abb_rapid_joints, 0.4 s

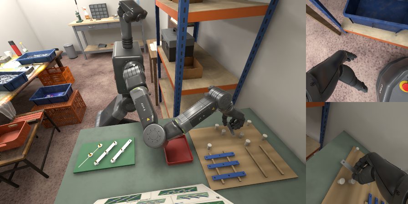R joints 19 66 4 106 60 -78 17, 466 -467 911, 0 -1 -100, 100 -8 0, 12, tips 15 33 125, 21 60 126, 4 60 125, -12 57 122, -27 55 109. L joints -1 42 -62 47 57 -6 65, 102 400 347, -26 -48 -84, -57 -62 53, 96, tips 15 12 123, 21 -106 124, 4 -106 125, -13 -107 122, -28 -104 102. Torso joints 240. Base. Camera 39 -863 1472, 9 76 -65, 98 -18 -6
T_ROB_R: MoveAbsJ [18.5,66.2,4.2,106.2,59.7,-78.2,17.2], vmax, fine, tool0;
T_ROB_R: g_MoveTo 12.2;
T_ROB_R: Set_thumb [15.4,32.6,124.9];
T_ROB_R: Set_index [20.9,60.1,126.2];
T_ROB_R: Set_middle [4.3,59.5,125.4];
T_ROB_R: Set_ring [-12.2,56.7,122.0];
T_ROB_R: Set_little [-27.2,55.4,108.7];
T_ROB_L: MoveAbsJ [-1.1,41.8,-62.3,47.2,56.8,-6.4,64.8], vmax, fine, tool0;
T_ROB_L: g_MoveTo 96.0;
T_ROB_L: Set_thumb [15.1,12.0,123.1];
T_ROB_L: Set_index [21.1,-105.7,124.2];
T_ROB_L: Set_middle [4.0,-106.2,125.3];
T_ROB_L: Set_ring [-12.5,-106.9,121.5];
T_ROB_L: Set_little [-28.1,-104.4,102.2];
Set_torso [239.9];
Set_base [0.0,0.0,0.0];

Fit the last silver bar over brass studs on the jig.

T_ROB_R: MoveAbsJ [16.6,66.1,5.7,108.8,65.6,-77.1,9.8], vmax, fine, tool0;
T_ROB_R: g_MoveTo 0.0;
T_ROB_R: Set_thumb [15.4,41.5,122.7];
T_ROB_R: Set_index [21.2,54.5,124.8];
T_ROB_R: Set_middle [4.4,58.3,124.6];
T_ROB_R: Set_ring [-12.0,54.5,121.2];
T_ROB_R: Set_little [-27.1,55.3,108.7];
Set_base [0.1,0.0,0.0];
